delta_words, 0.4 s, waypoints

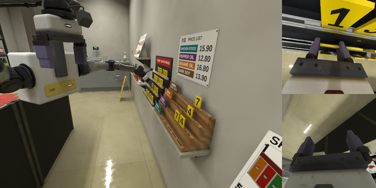R -205 33 374, 0 100 0, -38 0 -93, 94. L 98 312 1287, 66 74 11, 17 0 -99, 50. Base. Camera 454, 1 31 95, 100 -2 0

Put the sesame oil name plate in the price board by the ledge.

L left 24 up 29 near 9 tipnear 1 ccw 1 B500500500
